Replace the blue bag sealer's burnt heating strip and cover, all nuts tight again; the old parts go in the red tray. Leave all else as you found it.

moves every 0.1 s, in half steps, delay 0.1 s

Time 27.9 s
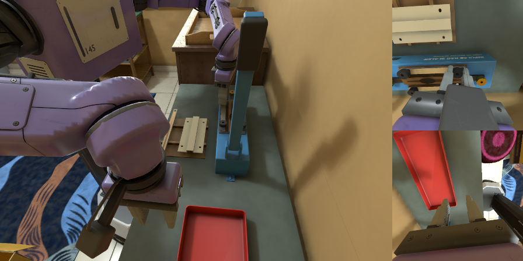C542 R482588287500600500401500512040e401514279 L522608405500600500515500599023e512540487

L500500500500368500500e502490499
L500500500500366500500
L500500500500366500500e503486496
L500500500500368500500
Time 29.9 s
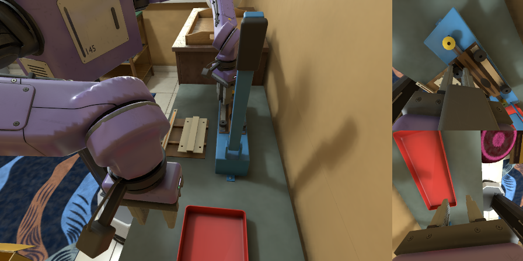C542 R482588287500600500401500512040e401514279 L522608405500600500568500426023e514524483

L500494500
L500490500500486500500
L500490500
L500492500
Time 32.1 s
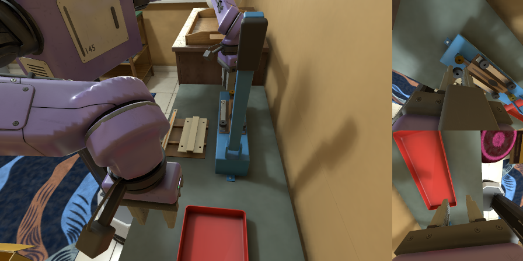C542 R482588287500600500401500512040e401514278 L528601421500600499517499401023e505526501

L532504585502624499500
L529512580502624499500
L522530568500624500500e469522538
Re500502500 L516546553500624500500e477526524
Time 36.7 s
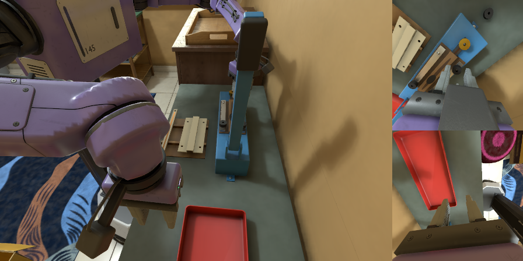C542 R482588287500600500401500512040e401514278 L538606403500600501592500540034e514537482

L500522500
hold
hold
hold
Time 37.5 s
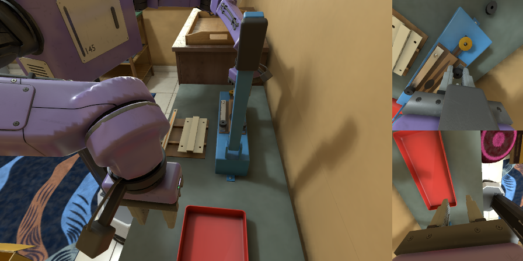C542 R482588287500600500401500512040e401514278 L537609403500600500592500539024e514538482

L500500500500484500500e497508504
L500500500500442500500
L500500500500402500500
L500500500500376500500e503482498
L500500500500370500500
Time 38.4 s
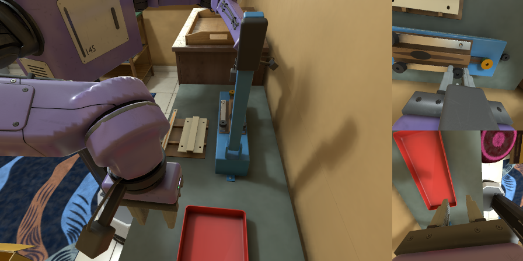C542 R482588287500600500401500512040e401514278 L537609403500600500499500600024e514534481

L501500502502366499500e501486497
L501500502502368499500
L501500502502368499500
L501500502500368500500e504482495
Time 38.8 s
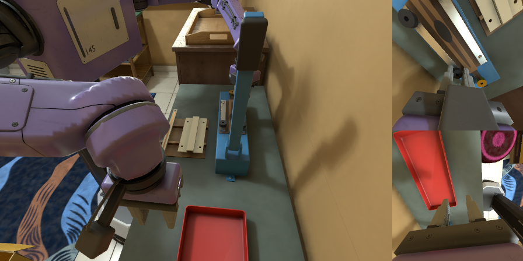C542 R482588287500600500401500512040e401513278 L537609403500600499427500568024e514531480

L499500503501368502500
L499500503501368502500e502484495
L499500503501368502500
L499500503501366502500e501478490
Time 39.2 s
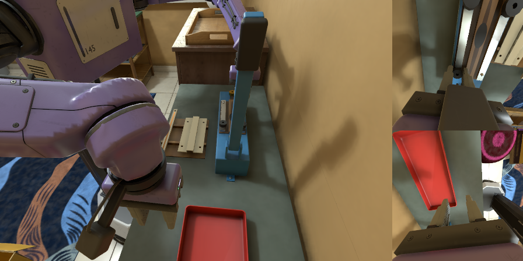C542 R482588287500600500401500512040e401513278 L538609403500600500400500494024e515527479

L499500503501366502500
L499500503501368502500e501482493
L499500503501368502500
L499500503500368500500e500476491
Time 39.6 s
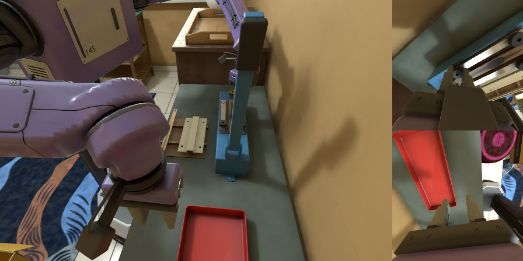C542 R482588287500600500401500512040e401514278 L538609403500600500435500424024e515523478

L499500503500368500500
L498500501500368500500e500480491
L498500501498368501500
L498500501498366501500
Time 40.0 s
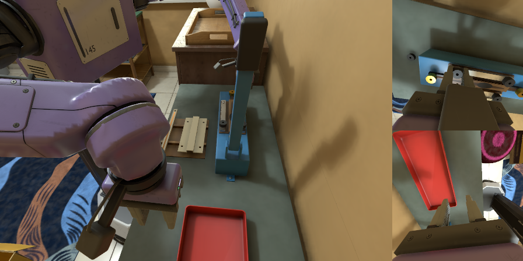C542 R482588287500600500401500512040e401514278 L538609403500600500510500400024e515519476

L498500501500368500500e498474488
L498500501500384500500
L498500501500426500500
L498500501500466500500
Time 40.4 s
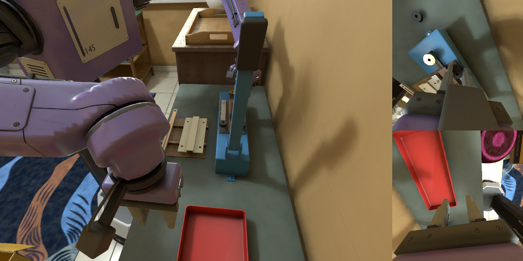C542 R482588287500600500401500512040e401514278 L538609403500600500575500434024e514515473

hold
hold
hold
L498500501500544500510
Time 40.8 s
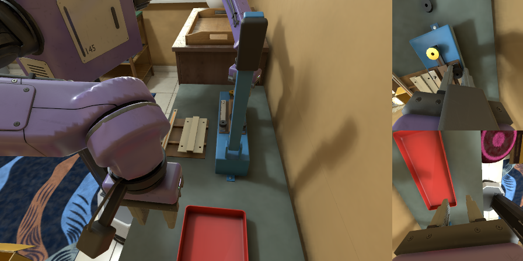C542 R482588287500600500401500512040e401514278 L538609403500600500581500441024e514514473

L498500501500590500508e502522512
L500500500500622500500
L502500499500630500500e503534517
L502500499500632500500
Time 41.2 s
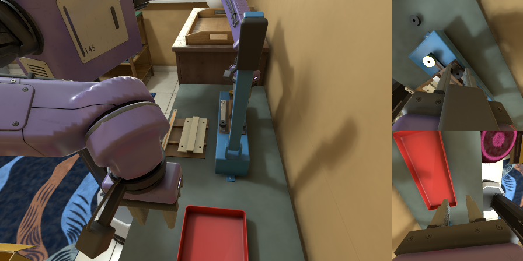C542 R482588287500600500401500512040e401514278 L537609403500600500541500409032e515518475

L500500500500634500500
L500500500500632500500e500524512
L500500500500632500500
L501500502500632500500e500526512
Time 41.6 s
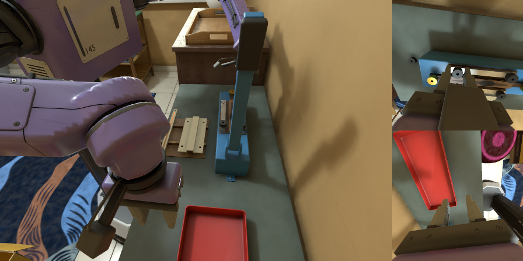C542 R482588287500600500401500512040e401514278 L537609403500600500462500408032e515523477

L500500500500632500500
L500500500500632500500e500528512
L500500500500632500500
L500500500500632500500e499528507
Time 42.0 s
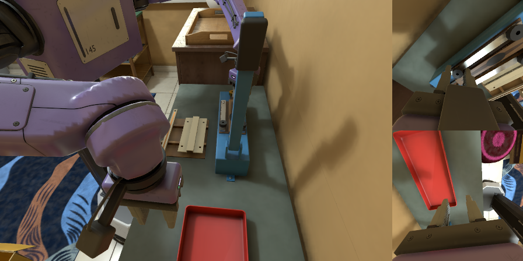C542 R482588287500600500401500512040e401513278 L537609403500600500407500464032e515527479

L500500500500632500500
L500500500500632500500
Re500500500 L500498500500632500500e498520505
L498500501500632500500
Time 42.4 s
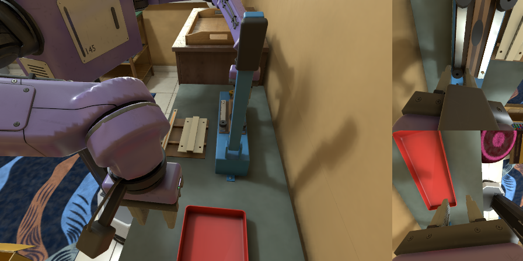C542 R482588287500600500401500512040e401514278 L538609403500600500409500542032e515530480

L499502503500632500500e497526506
L500500500500634500500
L500500500500632500500
L500500500500632500500e497522504
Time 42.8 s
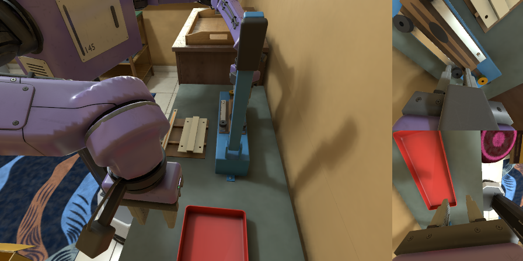C542 R482588287500600500401500512040e401513278 L538609403500600500468500595032e514534481

L500500500500632500500
L500500500500632500500
L500500500498632501500e497516504
L500500500498632501500
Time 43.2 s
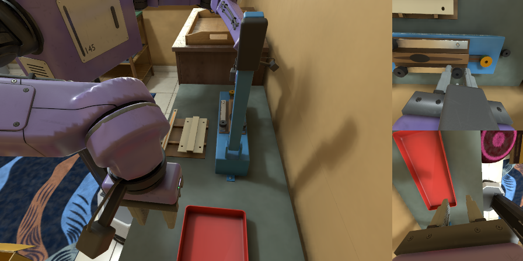C542 R482588287500600500401500512040e401514278 L538609403500600501546500589032e514537481

L498500501500618500487e497516504
L500500500500544500500
L500500500500458500500e500498500
L500500500500396500500
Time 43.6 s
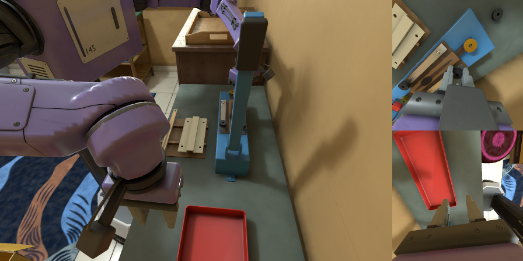C542 R482588287500600500401500512040e401514278 L537609403500600500584500554023e514538482

L500500500500372500500e502486499
L500500500500368500500
L500500500500368500500e502484499
L500500500500368500500
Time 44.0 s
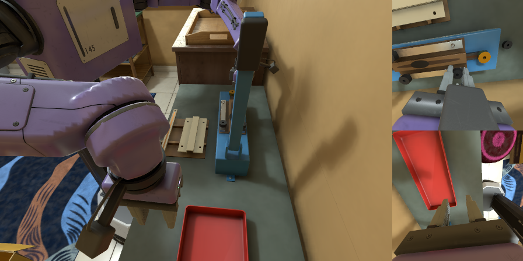C542 R482588287500600500401500512040e401514278 L537609403500600500525500597023e514535481

L501500502500368500500e503482496
L501500502502366499500e503482496
L501498502500366500500
L501498502500368500500e503480494
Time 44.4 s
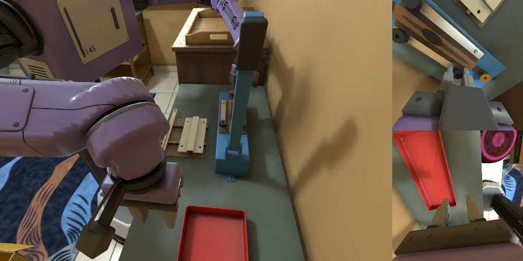C542 R482588287500600500401500512040e400515279 L537609403500600500447500585023e514532481

L501498502500368500500e503480496
L501498502500368500500
L499498503500368500500e502484495
L499498503500368500500
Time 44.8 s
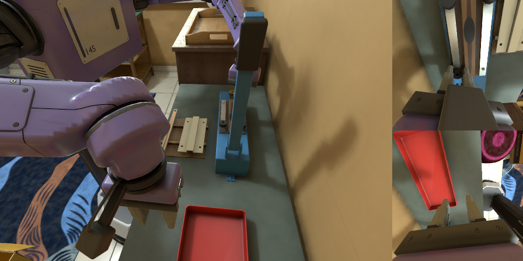C542 R482588287500600500401500512040e401514278 L537609403500600500402500520023e515528480

L499498503500368500500
L499498503500368500500e501476493
L499498503501368502500
L499498503501368502500e501482493
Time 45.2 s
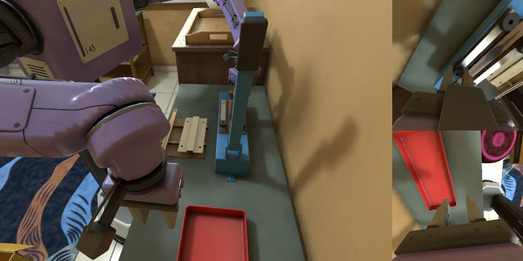C542 R482588287500600500401500512040e401514278 L538609403500600500417500444023e515524478

L499498503501366502500
L499498503500366500500e500478491
L498498501500368500500
L498498501500368500500e499476489
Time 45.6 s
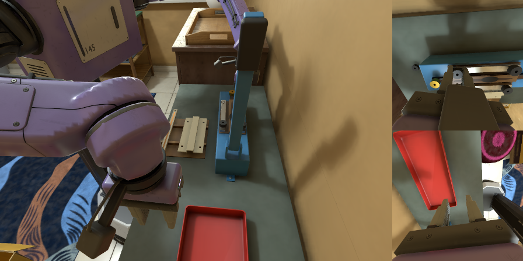C542 R482588287500600500401500512040e401514278 L538609403500600500484500401023e515520476

L498498501500368500500
L498498501500368500500e498474485
L498498501500376500500
L498498501500412500500
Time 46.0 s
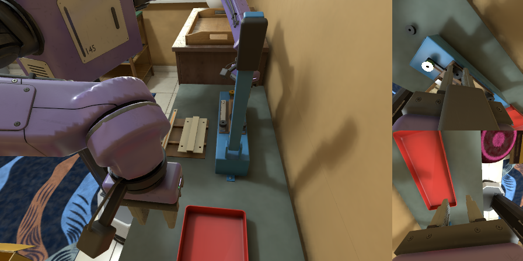C542 R482588287500600500401500512040e401514278 L538609403500600500560500420023e514516474

L498498501500454500500
hold
hold
hold
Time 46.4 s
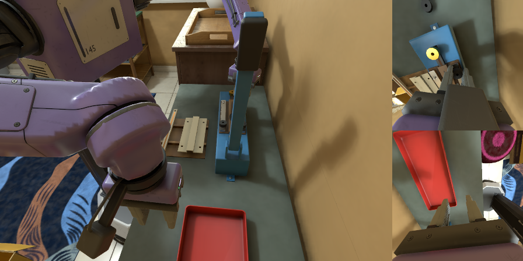C542 R482588287500600500401500512040e401514278 L538609403500600500581500441023e514514473

L498498501500546500510e501514511
L498498501500590500508
L498500501500624500500e503530517
L500502500500630500500e503534514
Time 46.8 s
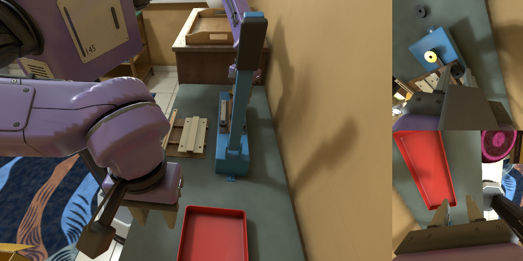C542 R482588287500600500401500512040e401514278 L537609403500600500558500418031e514516475

L500502500501632502500
L502500499500632500500e501526511
L500500500500632500500e501530513
L500500500500632500500
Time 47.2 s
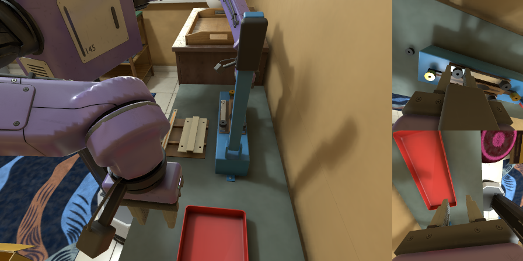C542 R482588287500600500401500512040e401514278 L537609403500600500481500402031e515522477

L500500500500632500500
L501500502500632500500e499520507
L500500500500632500500e499524510
L500498500500632500500
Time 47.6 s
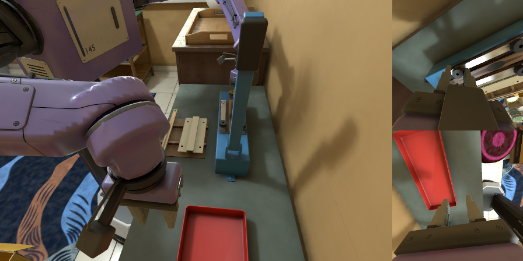C542 R482588287500600500401500512040e401514278 L538609403500600500416500446031e515526479

L500498500500632500500e500526509
L500500500500632500500
L498502501500632500500
L500502500500632500500e498518505
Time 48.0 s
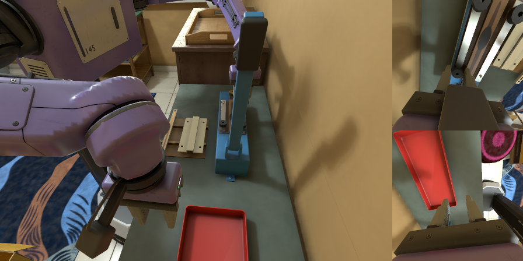C542 R482588287500600500401500512040e401513278 L537609403500600500403500523031e515530480

L500500500500634500500
L500500500500634500500e496526509
L500498500500632500500
L498500501500632500500
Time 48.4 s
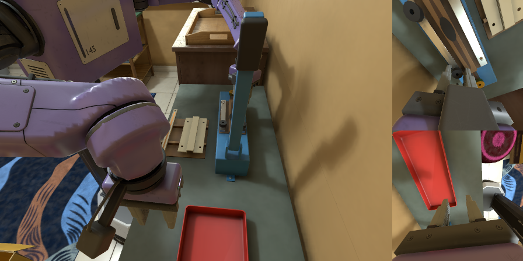C542 R482588287500600500401500512040e401513278 L537609403500600500450500587031e514533481

L500500500500632500500e497522506
L500500500498632501500
L500500500498632501500
L500500500498632501500e497516504
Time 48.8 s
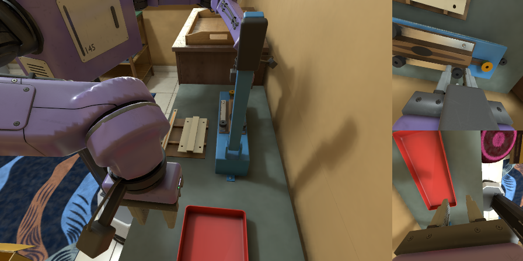C542 R482588287500600500401500512040e401514278 L537609403500600500527500596031e514536481

L500500500499632498500
L500500500499618498487e496520505
L500500500500542500500
L500500500500458500500
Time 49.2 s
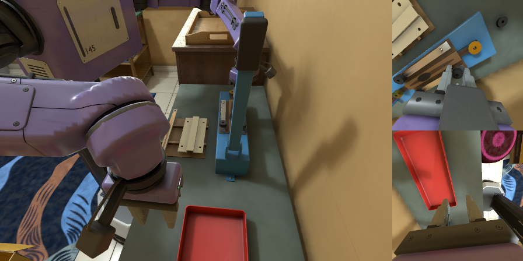C542 R482588287500600500401500512040e401514278 L537609403500600500586500552024e513539482

L500500500500396500500e502488499
L500500500500374500500
L500498500500368500500
L500498500500368500500e503484496
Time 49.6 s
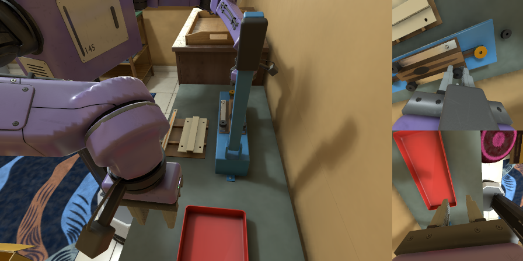C542 R482588287500600500401500512040e401513278 L537609403500600500544500590024e514536481

L500498500500366500500
L501500502500366500500
L501498502500366500500e503482496
L501498502500368500500
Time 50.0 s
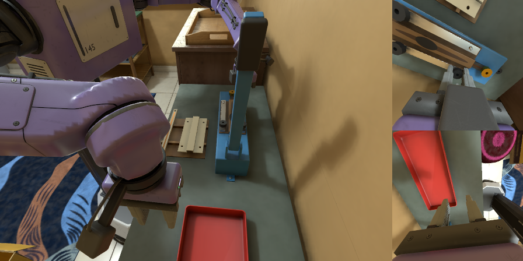C542 R482588287500600500401500512040e401513278 L537609403500600500465500594024e514533481

L501498502500368500500e503482496
L501498502500368500500
L501498502500368500500e502480495
L499498503500368500500
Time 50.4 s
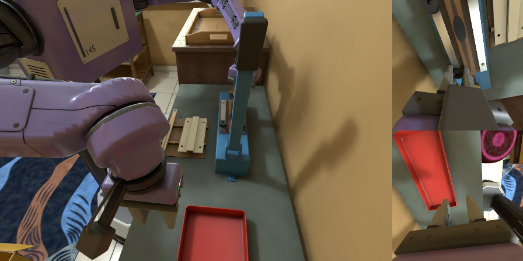C542 R482588287500600500401500512040e401514278 L537609403500600500408500540024e515529480

L499498503500368500500e502484495
L499498503500368500500
L499498503500368500500e501478493
L499498503500368500500e501480493
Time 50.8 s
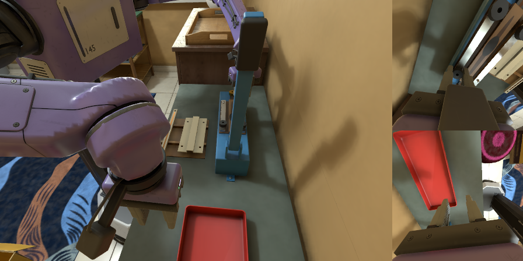C542 R482588287500600500401500512040e401513278 L538609403500600500408500461024e515526479

L499498503501366502500
L499498503501366502500e500474488
L499498503500368500500e500476488
L498498501500368500500
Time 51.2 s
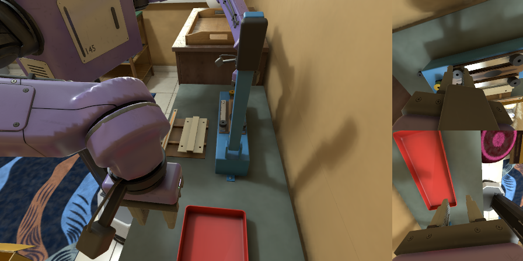C542 R482588287500600500401500512040e401514278 L538609403500600500465500406024e515522477

L498498501500368500500e499474489
L498498501500368500500
L498498501500368500500e498472488
L498498501500374500500
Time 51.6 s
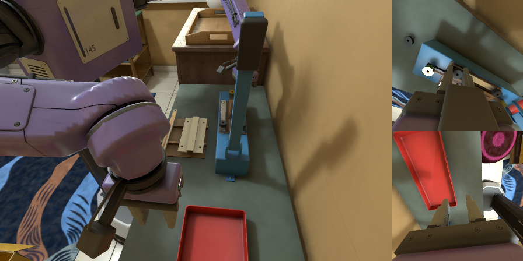C542 R482588287500600500401500512040e401514278 L538609403500600500543500410024e514517475

L498498501500412500500
L498498501500456500500
hold
hold
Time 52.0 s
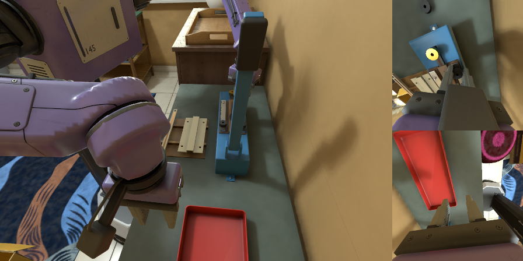C542 R482588287500600500401500512040e401514278 L538609403500600500580500440024e514514473

hold
L498498501500544500510e502518508
L498498501500590500508
L498500501500622500500e503530517
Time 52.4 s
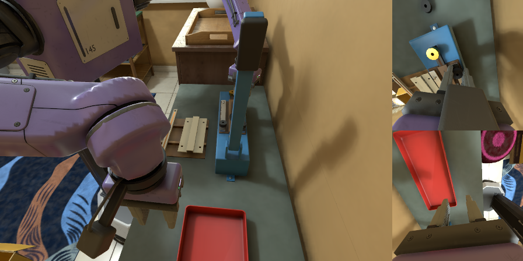C542 R482588287500600500401500512040e401514278 L537609403500600500572500430034e514516474

L501500502500630500500e503532514
L500502500500632500500
L502500499500632500500e501528511
L500500500500632500500
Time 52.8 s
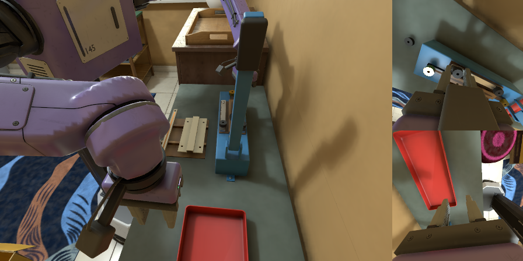C542 R482588287500600500401500512040e401514278 L537609403500600500501500400032e515521477

L500500500500632500500e500526509
L500500500500632500500
L500500500500632500500e500530509
L500500500500632500500
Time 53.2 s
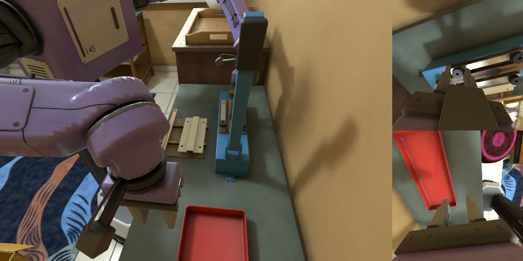C542 R482588287500600500401500512040e401514278 L537609403500600500429500430032e515525478

L500500500500632500500
L501500502500632500500e499524507
L500500500500632500500
L498500501500632500500
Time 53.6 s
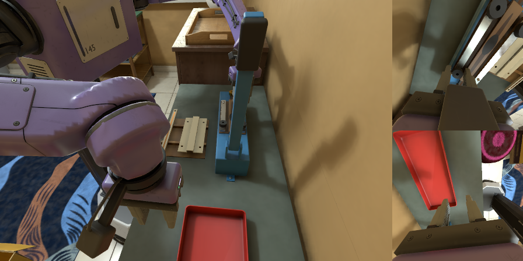C542 R482588287500600500401500512040e401514278 L538609403500600500400500503032e515529480

Re500502500 L500500500499632498500e497520506
L498500501500632500500
L500500500500632500500e497526506
L500500500500634500500
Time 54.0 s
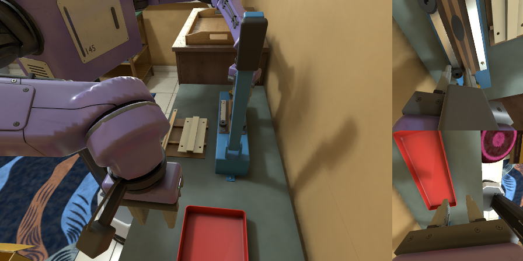C542 R482588287500600500401500512040e401514278 L537609403500600500433500574032e514532481

L500500500500632500500
L500500500500632500500e497520506
L500500500500632500500
L500500500498632501500
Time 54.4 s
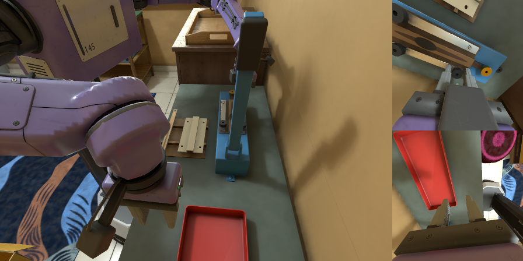C542 R482588287500600500401500512040e401514278 L537609403500600500507500600032e514536481

L500500500498632501500e497518506
L500500500498632501500
L498500501500618500487
L500498500499544498500e498508501
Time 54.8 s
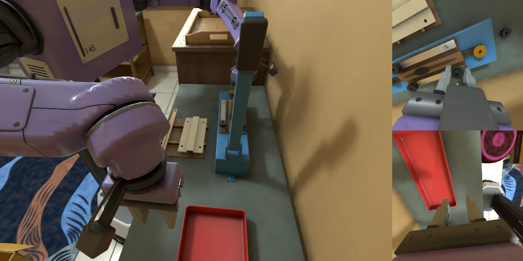C542 R482588287500600500401500512040e401514278 L537609403500600500577500564032e514538482

L500500500500458500500
L500500500500396500500
L500500500500372500500e502486499
L500500500500368500495
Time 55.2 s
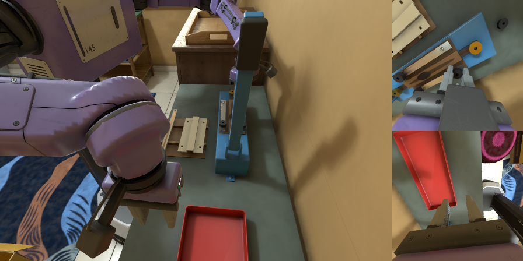C542 R482588287500600500401500512040e401514278 L537609403500600500561500579024e514537482

L500500500500368500500
L500500500500368500500e503484496
L501498502500366500500
L501498502500366500500
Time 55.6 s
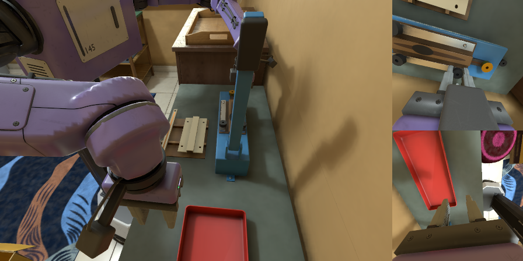C542 R482588287500600500401500512040e401514278 L537609403500600500485500599023e514534481

L501498502500368500500e503478494
L501498502500368500500e503482494
L501498502500368500500
L499498503500368500500e502480495
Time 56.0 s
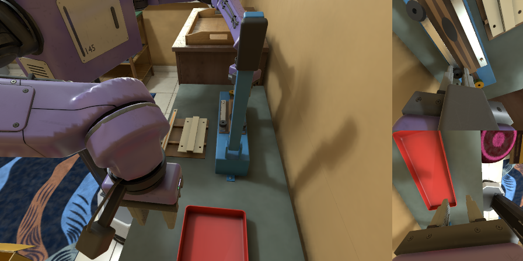C542 R482588287500600500401500512040e401514278 L537609403500600500418500557023e515530480

L499498503500368500500
L499498503500368500500e502484495
L499498503500366500500
L499498503500366500500e501480493
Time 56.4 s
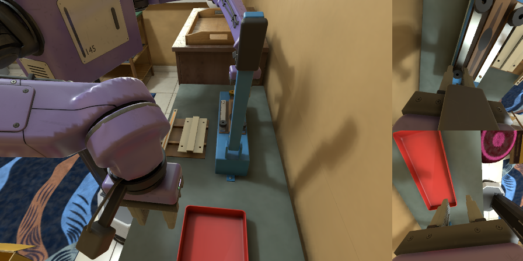C542 R482588287500600500401500512040e401514278 L538609403500600500402500481023e515527479

L499498503500368500500
L499498503500368500500e501482493
L499498503500368500500
L499498503500368500500
